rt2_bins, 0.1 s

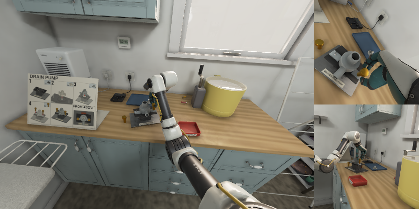R 615 -360 125, 0 0 -100, 100 -10 0, 29, tips 15 25 124, 24 69 126, 6 68 125, -10 40 61, -21 40 55. Base. Head -32 28. Camera 121 -53 504, 69 -46 -55, -53 -85 5

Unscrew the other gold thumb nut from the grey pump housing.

0 128 128 128 129 128 85 176 128 128 128 128 129 128 128 128 128 128 128 129 128 128 129 128 128 128 128 128
